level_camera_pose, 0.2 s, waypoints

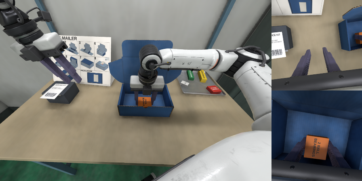R 45 379 331, 1 99 17, 100 0 -2, 66. L -260 235 326, 18 97 17, 98 -17 -6, 40. Base. Head -25 42. Camera 418, 0 67 74, 100 0 0
R511595333501599517600500498066 L435559331518597517598483494040 B500500500 E500500

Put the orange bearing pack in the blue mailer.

R511598333500598517600500498056 L435559331517597517598483495040 E501500
